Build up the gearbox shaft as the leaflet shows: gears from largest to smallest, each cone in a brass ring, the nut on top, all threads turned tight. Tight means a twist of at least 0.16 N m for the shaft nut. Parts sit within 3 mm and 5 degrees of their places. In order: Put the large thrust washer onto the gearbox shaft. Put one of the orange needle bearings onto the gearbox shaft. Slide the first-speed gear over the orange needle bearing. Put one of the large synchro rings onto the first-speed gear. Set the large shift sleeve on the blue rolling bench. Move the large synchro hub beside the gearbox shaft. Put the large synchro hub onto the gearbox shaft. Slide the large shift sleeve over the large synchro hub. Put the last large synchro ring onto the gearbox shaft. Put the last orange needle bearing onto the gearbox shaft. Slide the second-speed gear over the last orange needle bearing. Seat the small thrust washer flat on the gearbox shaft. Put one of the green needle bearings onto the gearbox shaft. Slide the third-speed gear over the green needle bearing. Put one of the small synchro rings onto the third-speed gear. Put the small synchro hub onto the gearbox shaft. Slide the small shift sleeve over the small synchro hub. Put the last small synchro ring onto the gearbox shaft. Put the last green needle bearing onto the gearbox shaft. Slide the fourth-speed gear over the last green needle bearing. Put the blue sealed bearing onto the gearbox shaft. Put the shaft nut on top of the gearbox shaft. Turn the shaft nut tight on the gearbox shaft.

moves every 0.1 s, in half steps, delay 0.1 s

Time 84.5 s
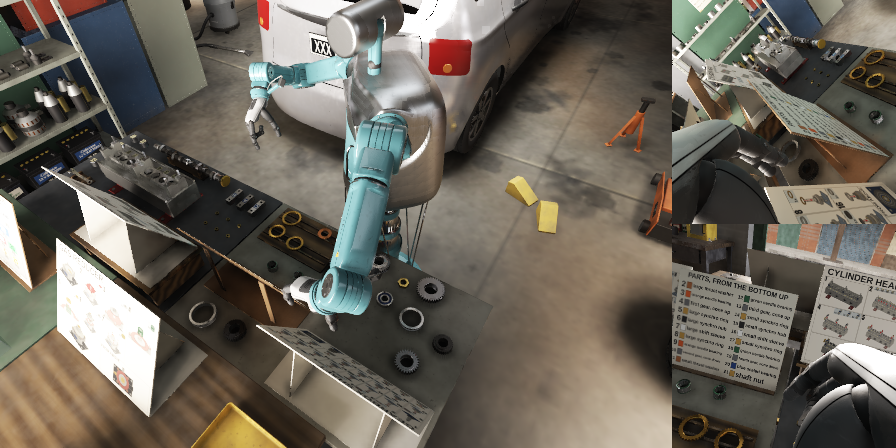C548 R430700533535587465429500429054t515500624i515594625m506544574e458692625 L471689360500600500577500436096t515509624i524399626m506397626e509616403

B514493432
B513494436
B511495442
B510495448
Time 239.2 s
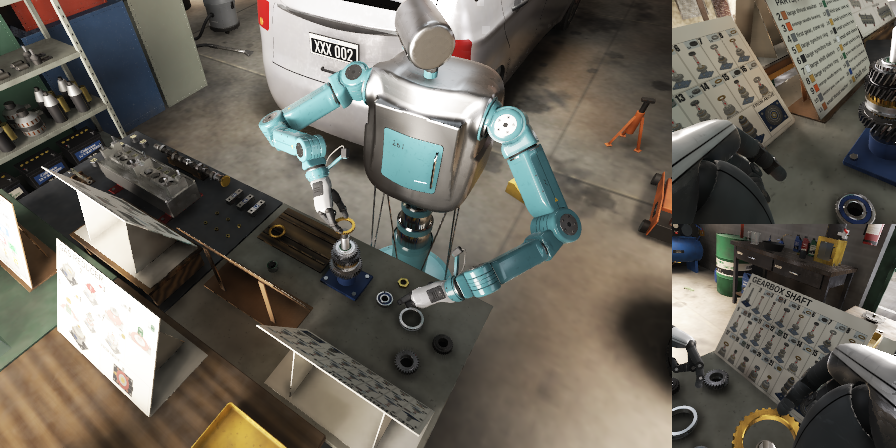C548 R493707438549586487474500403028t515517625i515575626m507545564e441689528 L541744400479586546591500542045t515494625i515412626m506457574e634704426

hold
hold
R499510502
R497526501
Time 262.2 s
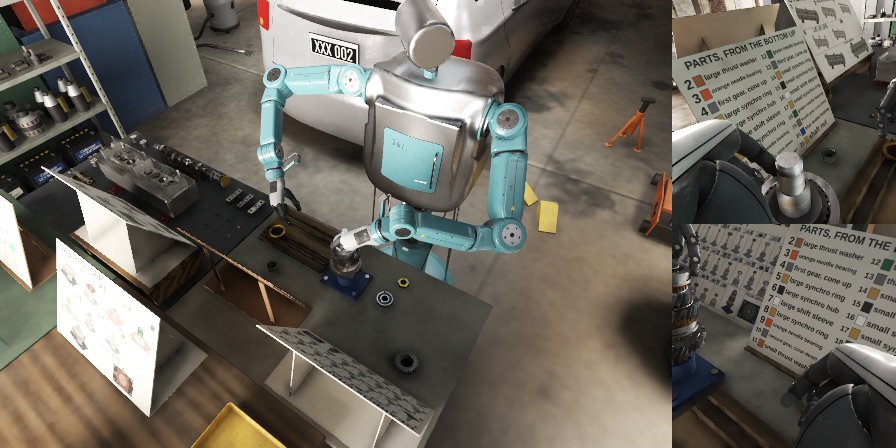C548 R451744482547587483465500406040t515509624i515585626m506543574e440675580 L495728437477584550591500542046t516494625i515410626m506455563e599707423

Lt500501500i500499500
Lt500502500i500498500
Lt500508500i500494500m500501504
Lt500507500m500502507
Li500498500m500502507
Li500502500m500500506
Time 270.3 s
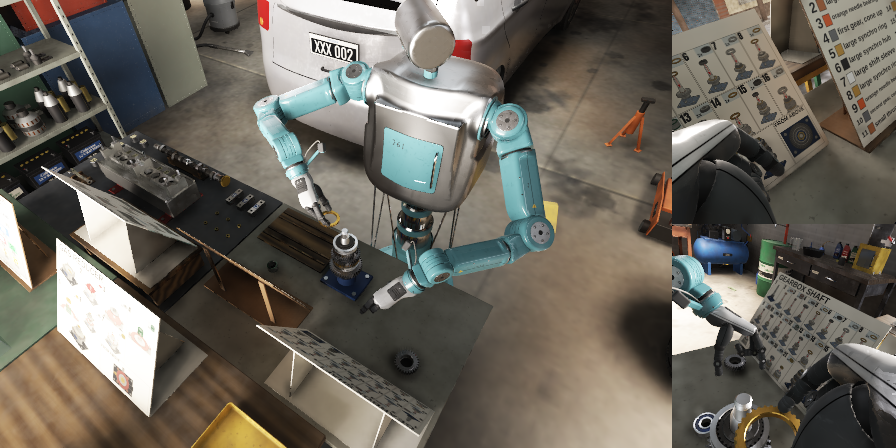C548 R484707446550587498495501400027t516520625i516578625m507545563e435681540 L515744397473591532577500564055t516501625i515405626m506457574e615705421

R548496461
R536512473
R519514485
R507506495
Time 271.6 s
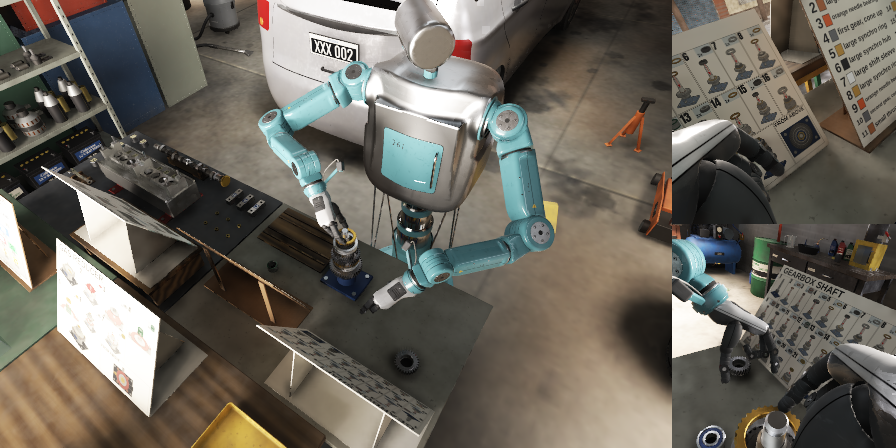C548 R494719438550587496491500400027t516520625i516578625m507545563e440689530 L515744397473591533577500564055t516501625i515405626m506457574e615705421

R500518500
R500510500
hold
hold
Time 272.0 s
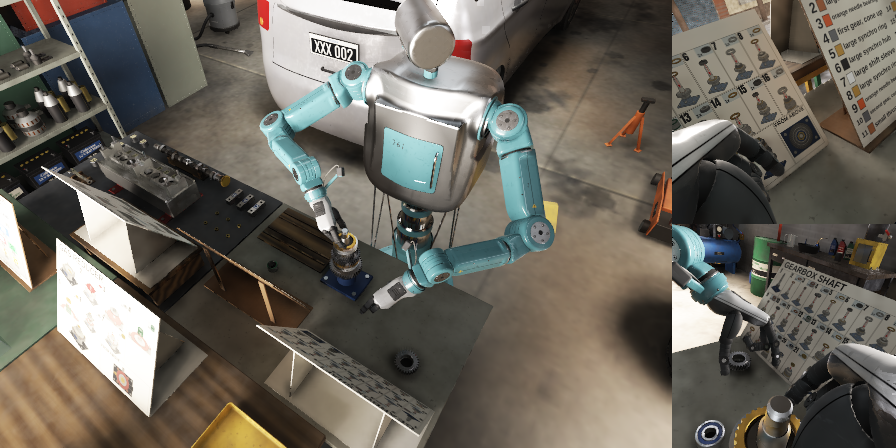C548 R494723438550586495491500400027t516519625i516578625m507545563e441691531 L515744397473591532577500564055t516501625i515405626m506457574e615705421

R500502500502500501500t501523494i502478495m500500501
Rt500510498i501489498m500499505
Rt499495500i500502500m500501507
Rt499490500i499506500m500501508
Rt499489500i499508500m500500506
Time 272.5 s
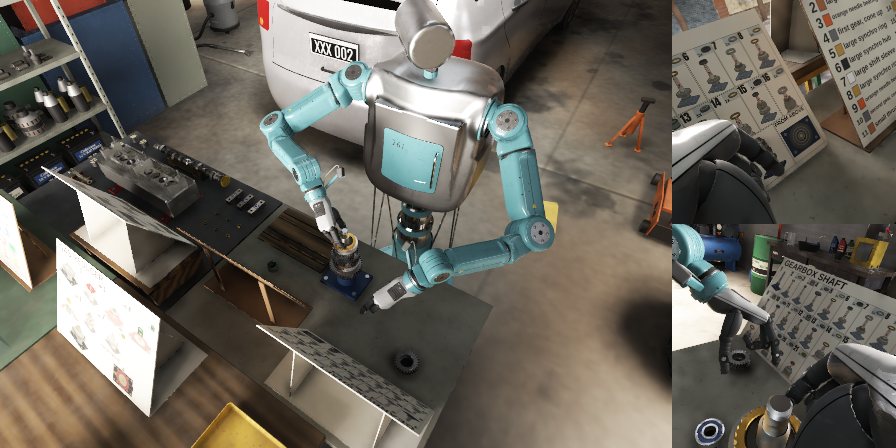C548 R493723438550587496491500400027t516519624i516578625m507544567e441690530 L515744397473591533577500564055t516501625i515405626m506457574e615705421

Rt500491500m500499504
Rt500497500i500502500
hold
Rt500501500i500499500
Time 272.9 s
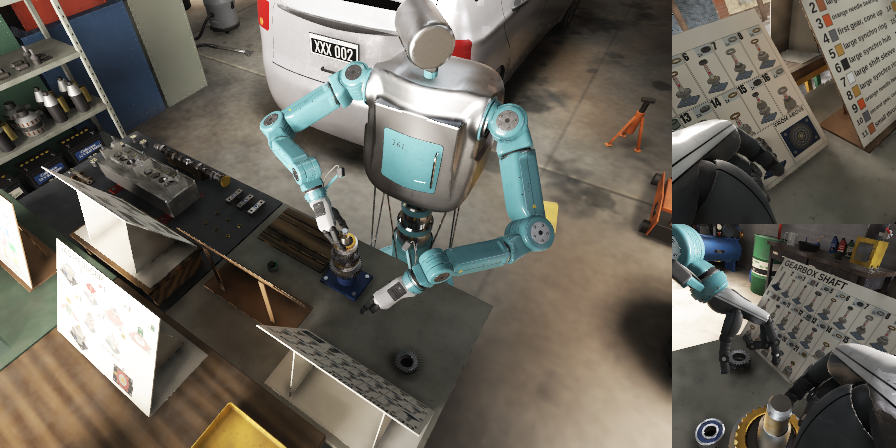C548 R494723438550587496491500400041t515509625i515585625m507544574e441690531 L515744397473591532577500564055t516501625i515405626m506457574e615705421

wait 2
R486482502
R470464503
R445452507e482464518
R426458510e481464526
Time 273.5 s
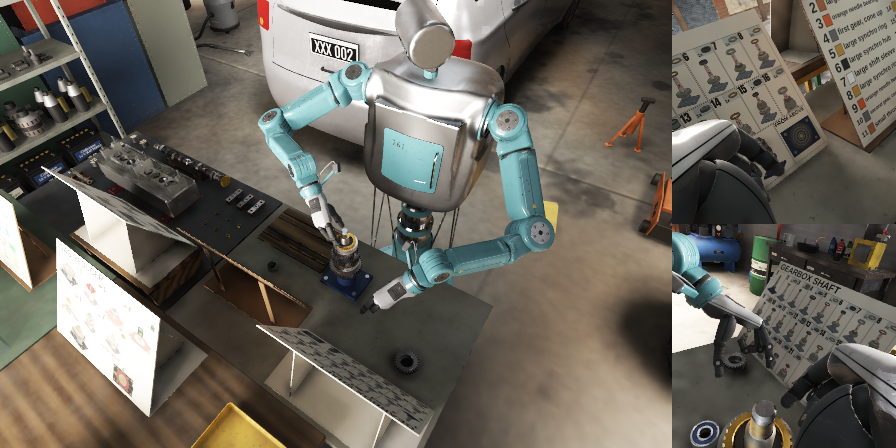C548 R489718439550587496491500400040t515509625i515584625m507544574e440689531 L515744397473591533577500564055t516501625i515405626m506457574e615705421

R414486516500502500500e485478539
R411522523500504500500e490496547
R415550527500506500500
R423568529500506500500
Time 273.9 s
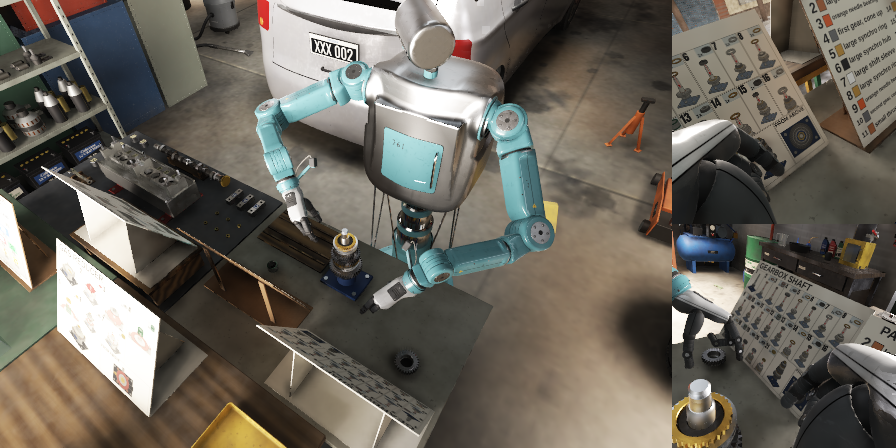C548 R472718442549587495489500401040t515509625i515584625m507544574e436684539 L515744397473591533577500564055t516501625i515405626m506457574e615705421

R428572529500506500500
R428574529500506500500
R425574530500506500500
R425576530500506500500
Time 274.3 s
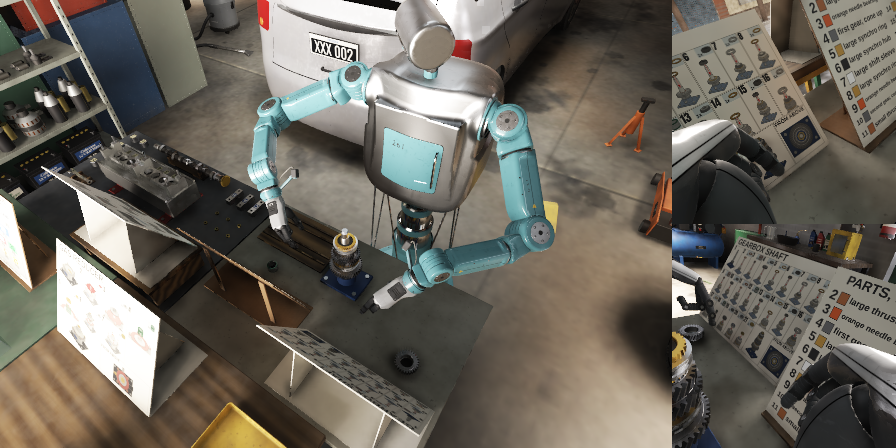C548 R456733448550587493485500401040t515509625i515584625m507544574e437687547 L515744397473591532577500564055t516501625i515405626m506457574e615705421

R427574531500506500500
R428574529500506500500
R428574529502506501500
R430570528502506501500
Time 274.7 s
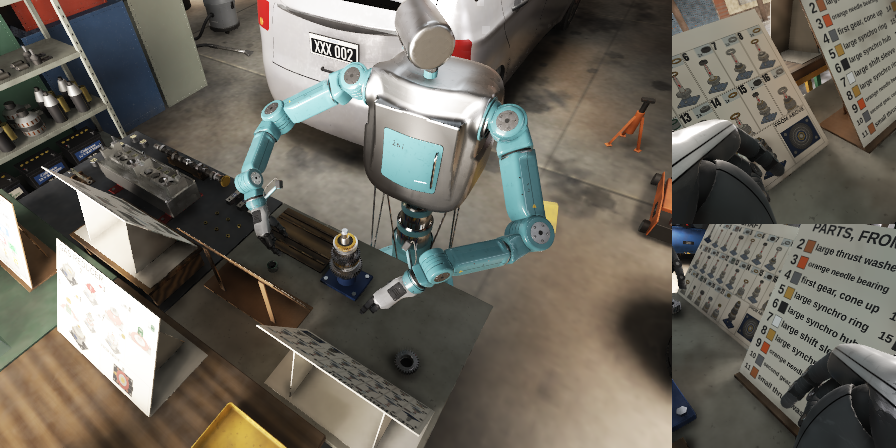C548 R439750455550586491481500402040t515509625i515584625m507544574e440694550 L515744397473591532577500564055t516501625i515405626m506457574e615705421

R442558523499504502500
R457544519499504502500
R478524509
R492510503
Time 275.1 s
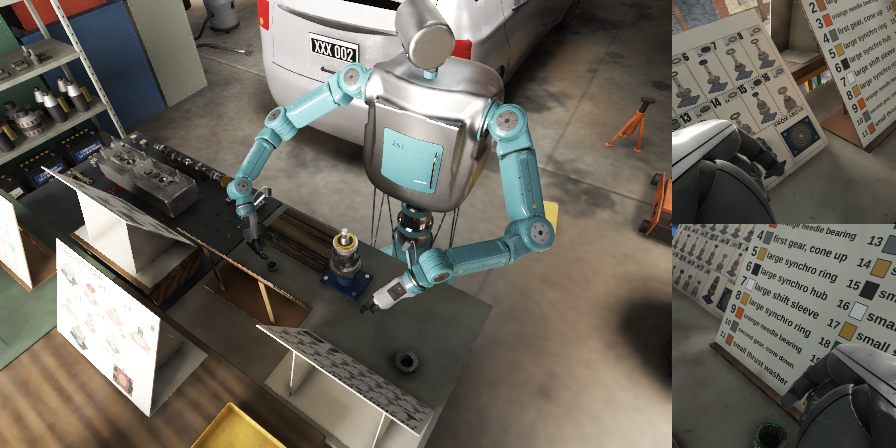C548 R430759459549586489478500402040t515509625i515584625m507544574e441697548 L515744397473591532577500564055t516501625i515405626m506457574e615705421

hold
hold
R502512483t500502500i500497500
R504528469t500504500i500495500
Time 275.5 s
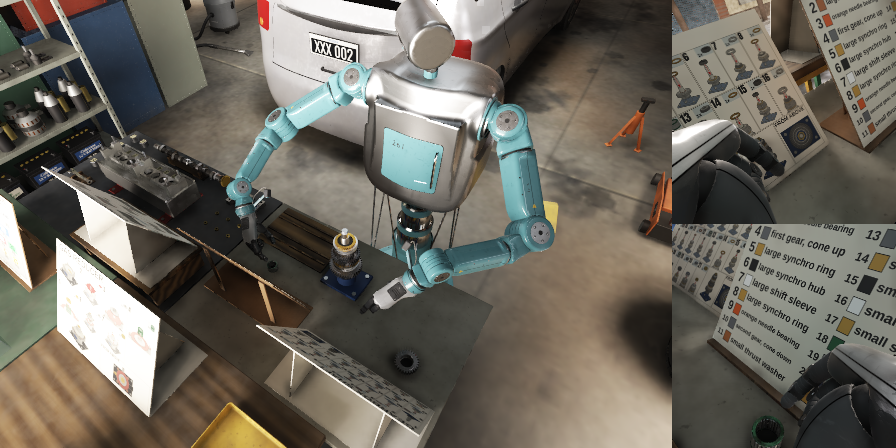C548 R429760459549587489478500402040t515509625i515584625m507544574e442698548 L515744397473591532577500564055t516501625i515405626m506457574e615705421

R507540463i500495500
R503544470t500504500i500496500
R502542483t500503500
R501538494t500501500i500497500
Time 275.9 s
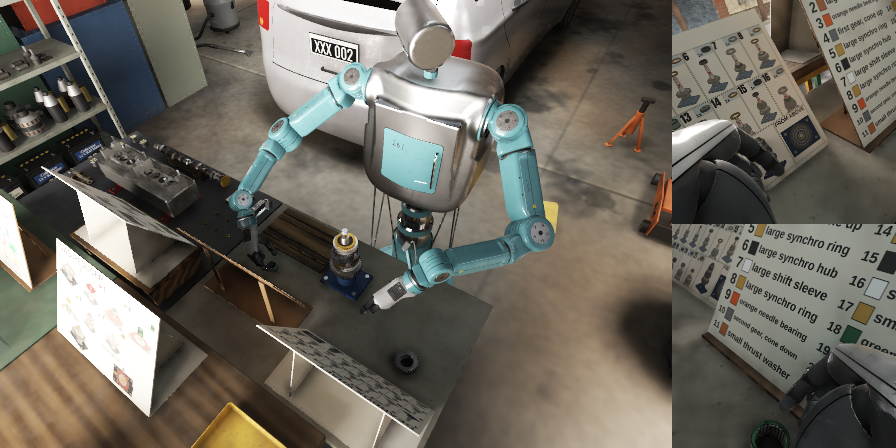C548 R431768452549586489478500402033t515513625i515579625m507544574e445702539 L515744397473591532577500564055t516501625i515405626m506457574e615705421

R501524498t500509499i501490499m500500498
Rt500501500i500498500m500500501
Ri500503500m500500501
Rt500497500
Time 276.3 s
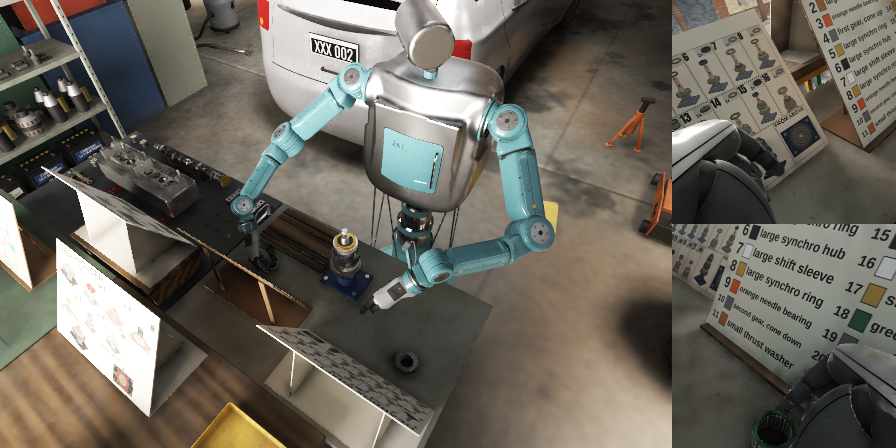C548 R431772451549587489478500402026t515518624i515573625m507544574e447704535 L515744397473591532577500564055t516501625i515405626m506457574e615705421

hold
Rt500505500i500495500
Ri500495500
R499502502t500505500i500495500
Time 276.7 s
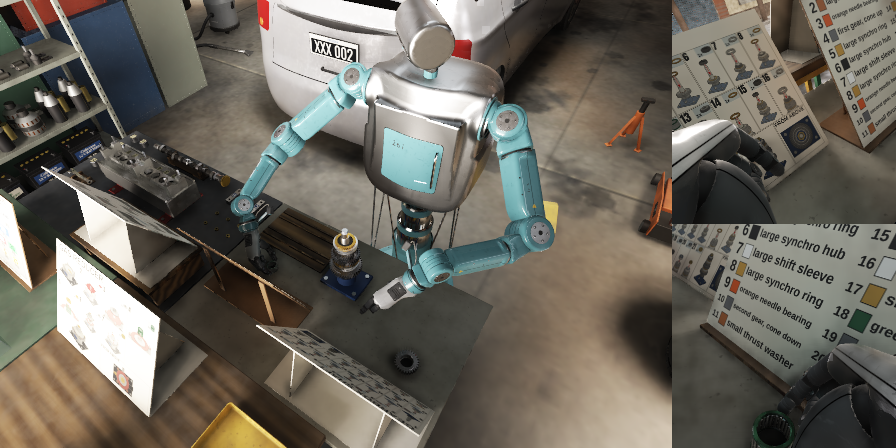C548 R431772451549587489478500402026t515518624i515574625m507544574e447704535 L515744397473591532577500564055t516501625i515405626m506457574e615705421

Rt500504500i500495500
R500500500t500504500
Rt500504500i500495500
hold
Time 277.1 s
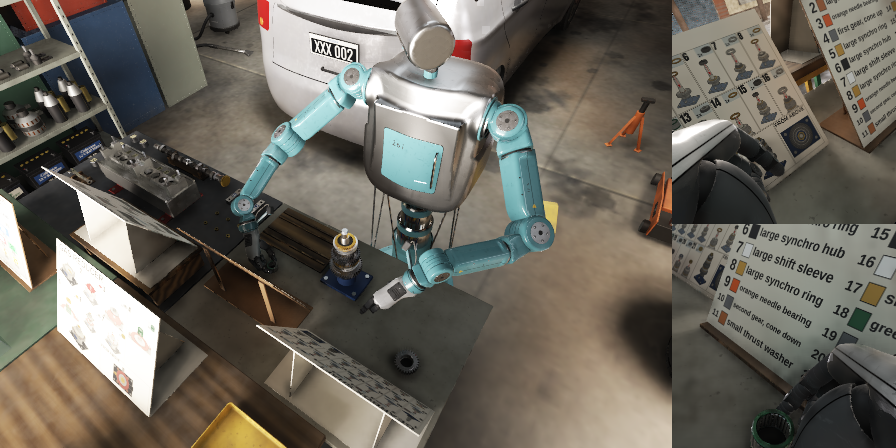C548 R431772452549587489478500402020t515522625i515570626m507544574e447704535 L515744397473591532577500564055t516501625i515405626m506457574e615705421

Rt501513497i502486497m500500497
Rt502523493i503478492
Rt503525492i504476491m500500497
Rt502527492i504474491m500500497
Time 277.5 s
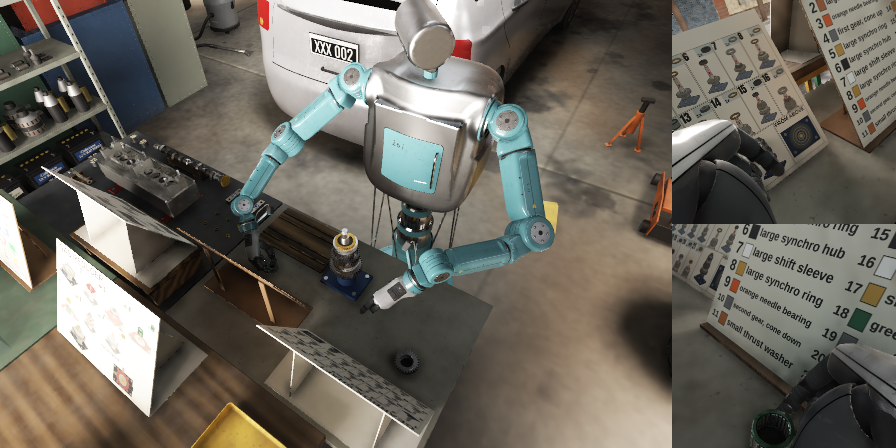C548 R431772452549587489478500402017t515524624i515568625m507544572e447704535 L515744397473591532577500564055t516501625i515405626m506457574e615705421

Rm500500497
Rm500500497
Ri504475491m500500497
hold
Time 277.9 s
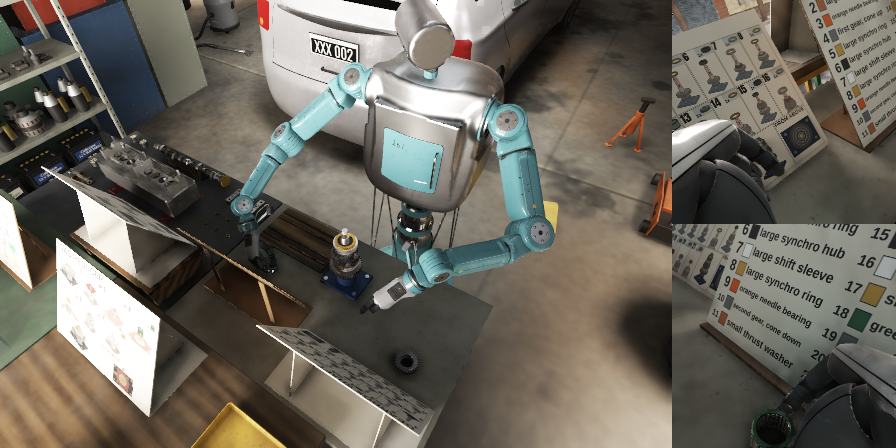C548 R431772452549587489478500402017t515524624i515568625m507544567e447704535 L515744397473591532577500564055t516501625i515405626m506457574e615705421

R500496500m500500497
R500478500e488484510
R503456499m500500497e480474523
R513442495
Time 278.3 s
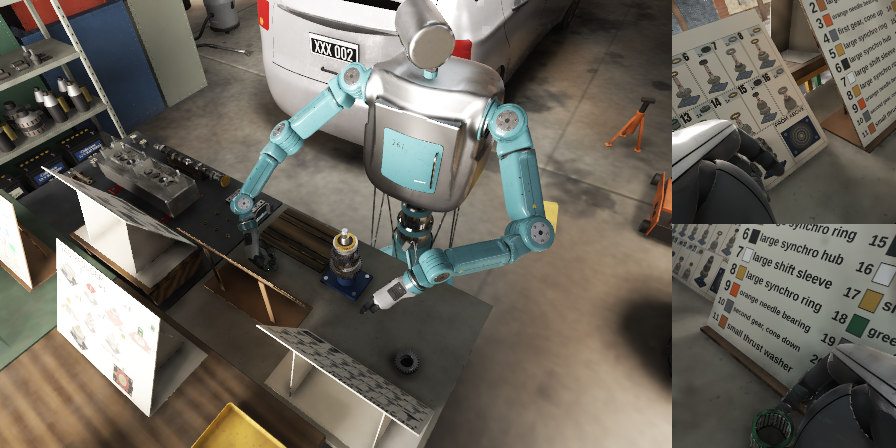C548 R430769451549587489478500402017t515524624i516568625m507544565e446703536 L515744397473591532577500564055t516501625i515405626m506457574e615705421

R529438494
R550428489
R568420484
R578418482500502500500
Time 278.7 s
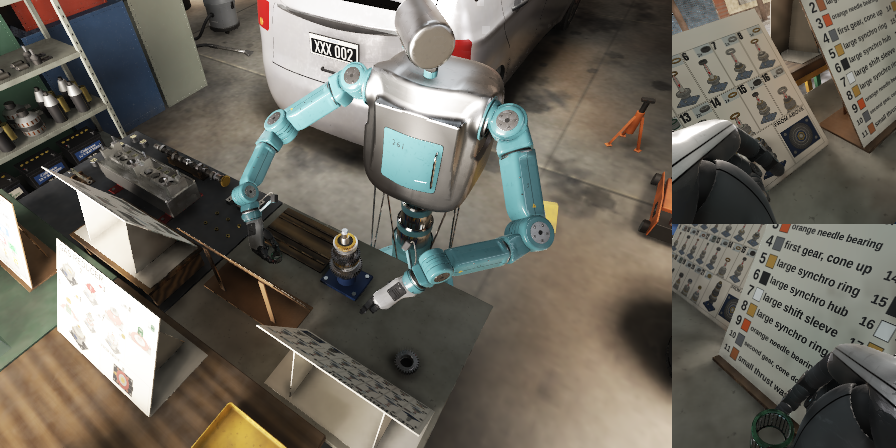C548 R440753449548587489478500403017t515524624i516568625m507544563e441695545 L515744397473591533577500564055t516501625i515405626m506457574e615704421

R578418482t504526492m500501500
R578418482
R578418482501502498500
R578418482e489472490
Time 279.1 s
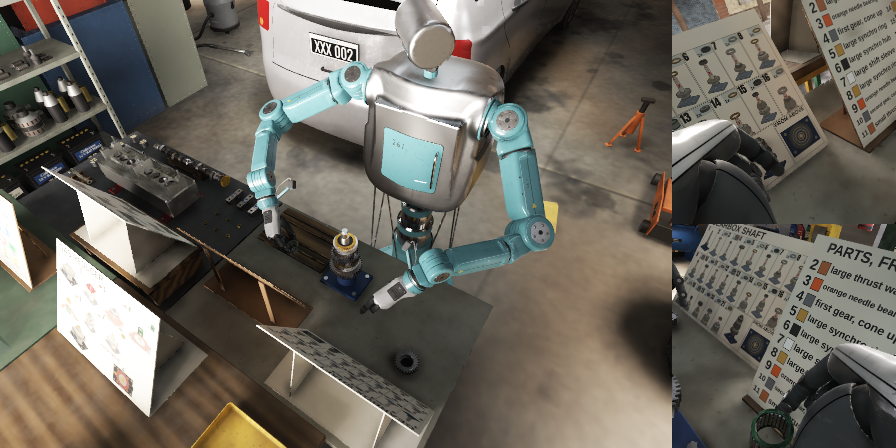C548 R454739446548587488477500403017t516524624i516568625m507545563e438690547 L515744397473591533577500564055t516501625i515405626m506457574e615704421

R578418482e491474482
R578418482499502497500e493478474
R578420482
R578418482
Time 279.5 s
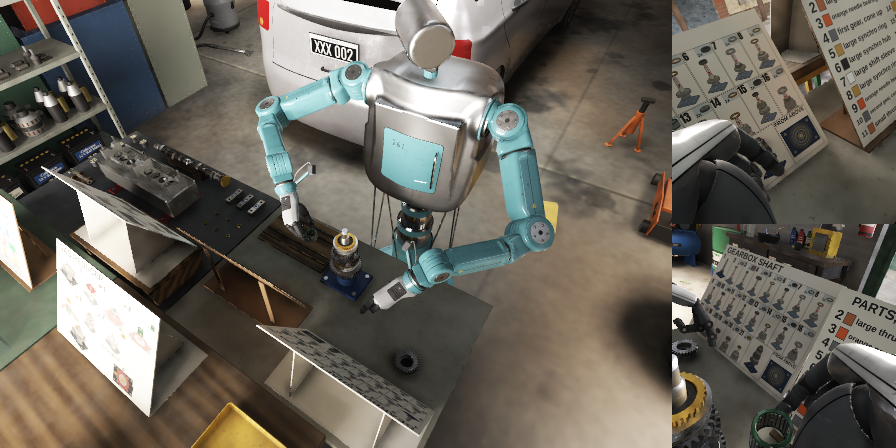C548 R470722443548587488475500403017t516524624i516568625m507545563e436685544 L515744397473591533577500564055t516501625i515405626m506457574e615705421

R576420482
R573434482500502500500
R568452484
R557482488
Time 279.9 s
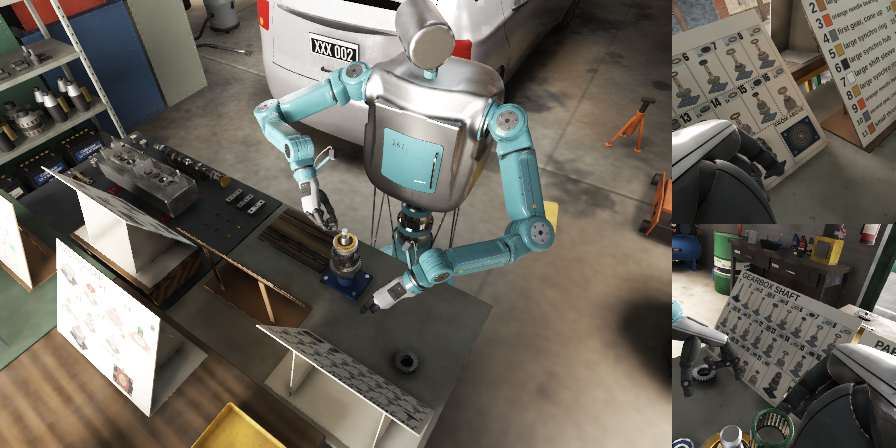C548 R486707439548587487474500403017t516524624i516568625m507545563e436682535 L515744397473591532577500564055t516501625i515405626m506457574e615705421

R543506490
R525512494
hold
hold
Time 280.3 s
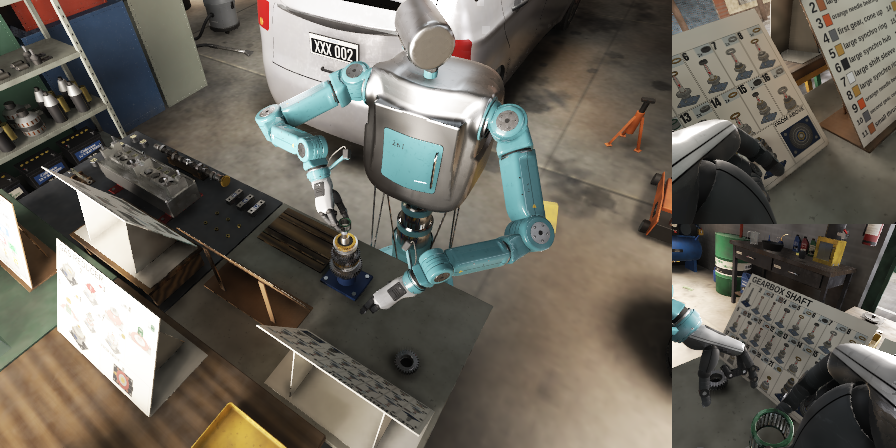C548 R494707438548587487474500403017t516524624i516568625m507545563e438683528 L515744397473591532577500564055t516501625i515405626m506457574e615705421

hold
R497512501
R496526503
R496540503
R497544501
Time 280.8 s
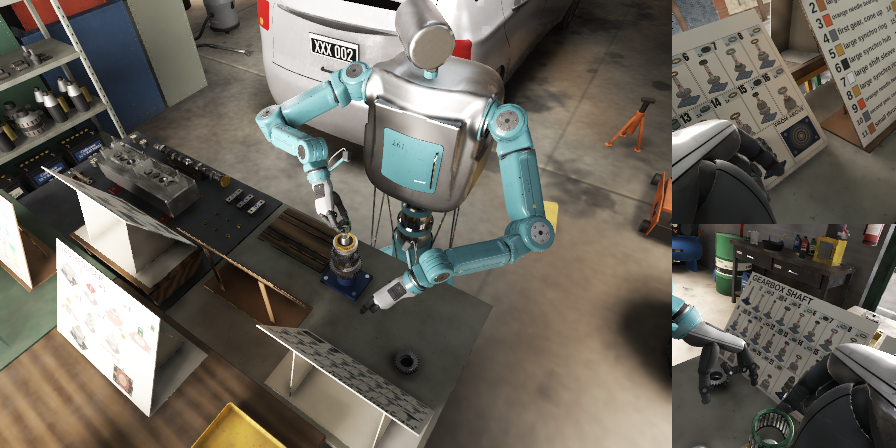C548 R493709438548587487474500403017t516524624i516568625m507545563e439684529 L515744397473591532577500564055t516501625i515405626m506457574e615705421

R500538500
R500528500
R500526500
R500530500
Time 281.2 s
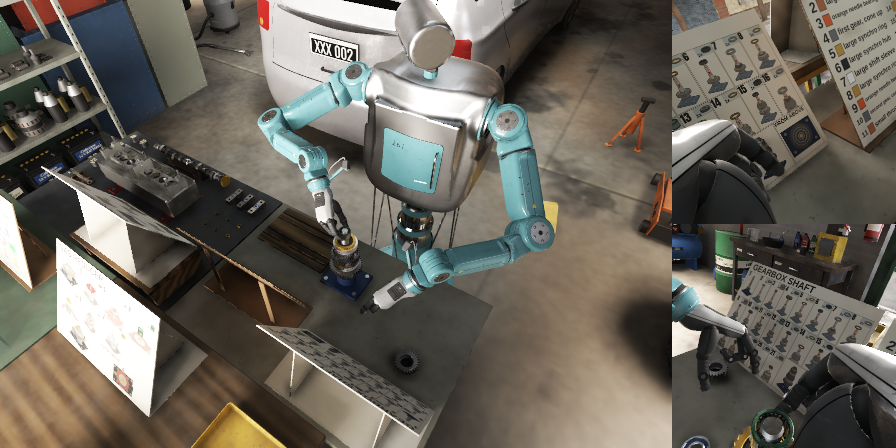C548 R493717438548587487474500403017t516524624i516568625m507545563e439688531 L515744397473591533577500564055t516501625i515405626m506457574e615705421

R500528500
R500520500e501502503
R500510500
hold
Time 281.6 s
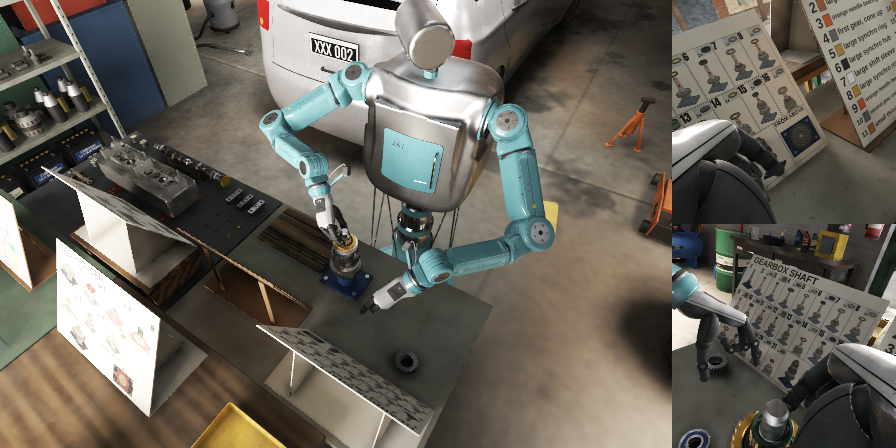C548 R493722438548587487474500403017t516524624i516568625m507545563e440690532 L515744397473591532577500564055t516501625i515405626m506457574e615705421

hold
Rt502514497i501487497
R500502500t499500500i500499500
Rt500499500i500501500
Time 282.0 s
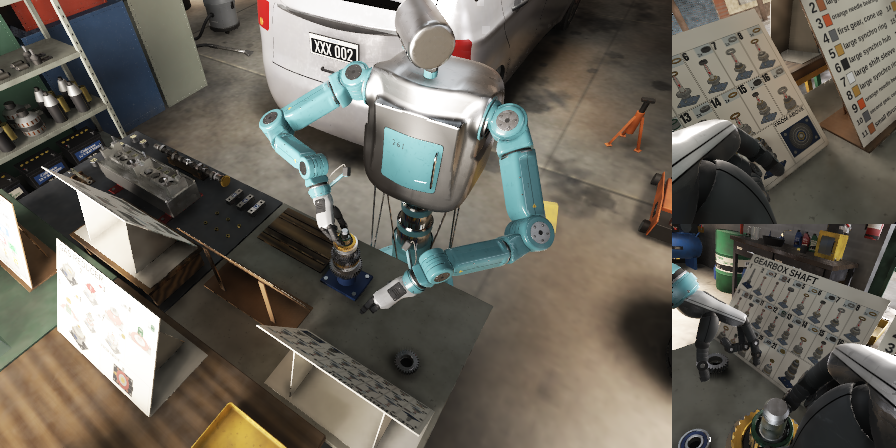C548 R493722438548587487474500403019t516523625i516569626m507545563e440689532 L515744397473591532577500564055t516501625i515405626m506457574e615705421

Rt499499500i500501500
Rt500499500i500502500
Rt500498500i500502500
Rt499494500i500506500m500499504
Rt498493500i499505500m500498507
Rm500498507
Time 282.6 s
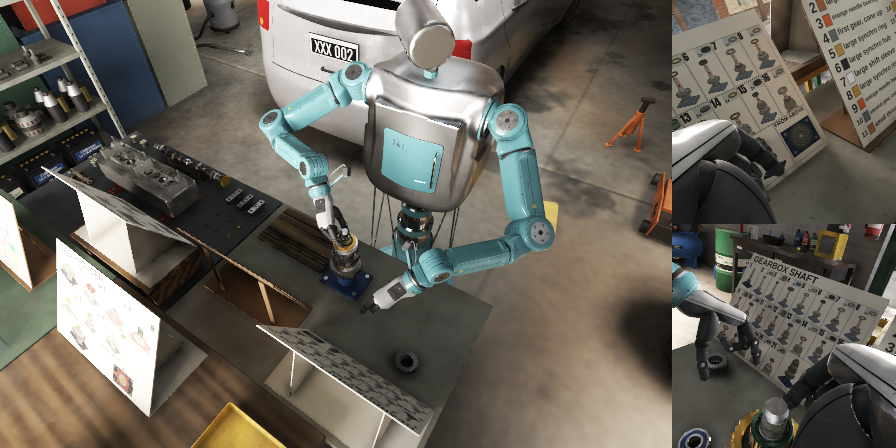C548 R493722438548587487474500403025t517519625i516574626m507544565e440690532 L515744397473591533577500564055t516501625i515405626m506457574e615705421

R500500500t498496500m500500506
Rt499500500m499501504
R495490502t500502500 L509504491t500499500i500501500
R482474505m500500502 L523512476t500492501i500508501m500500499
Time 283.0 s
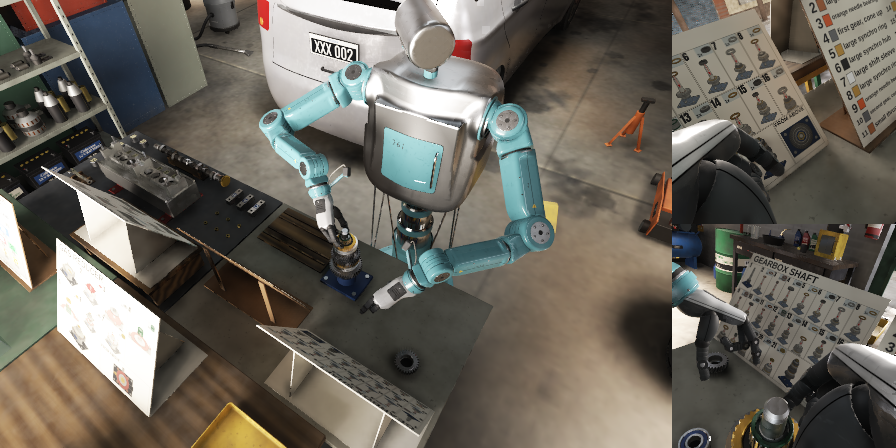C548 R493722438548587487474500403029t515515625i515576626m506543573e440690532 L515744397473591533577500564055t516501625i515405626m506457574e615705421

R464460509 L539522457t500498500i500501500m500500501
R443454517 L553530441t500491501i500508501m500500499
R432472529 L559536433t499503499i500497499m500500501
R435502546 L563536431
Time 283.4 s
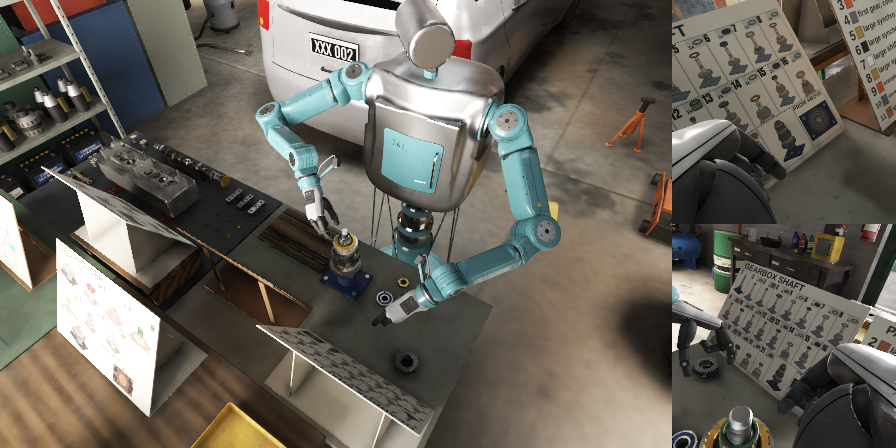C548 R484715441548587487474500403028t515517625i515576626m506543574e437685535 L524749387473591533577500564045t516495625i515411626m506456574e619704421

R449536559 L561536430
R464560565500498500500 L563534431
R475574565 L555532438
R477576565 L543524452
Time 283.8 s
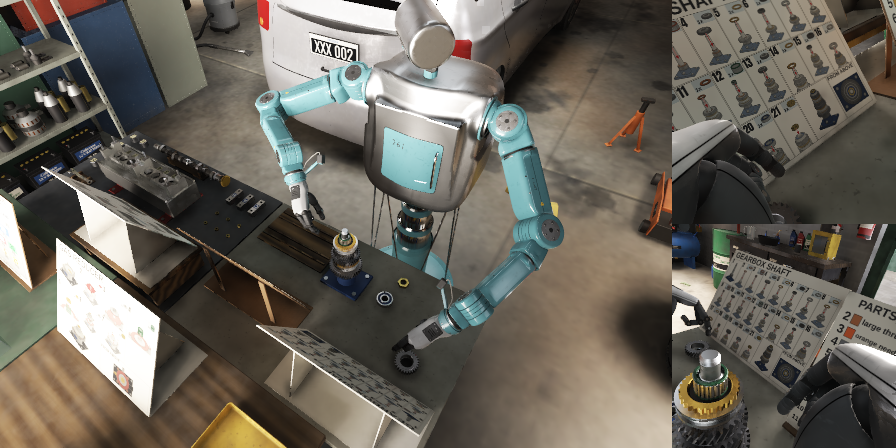C548 R474723453548587487475500403028t515517625i515576626m506543574e435683551 L537757373472590533577500564053t515500624i515407625m506457575e621703421

R477576565 L526516470
R477576565501498498500 L512508486
R480568559
R482552545
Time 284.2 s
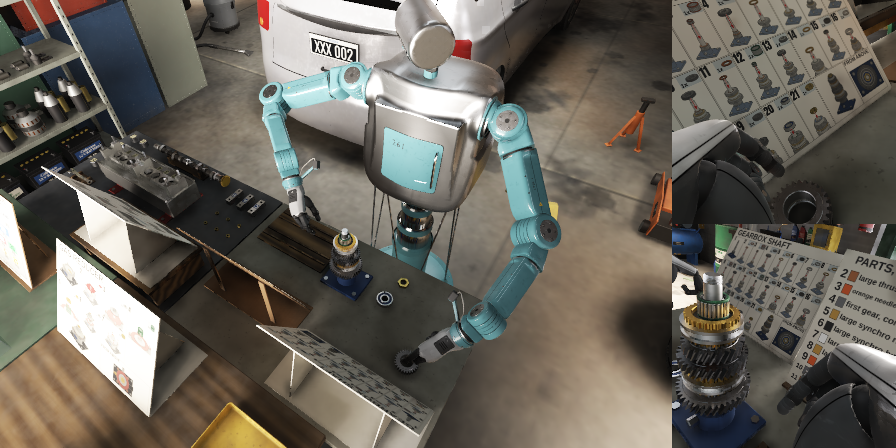C548 R470739466549586488475500403028t515517625i515576626m506543574e437683564 L542759368472590533577500564053t515500624i515407625m506457575e619703420

R490534529
hold
R498504504
hold
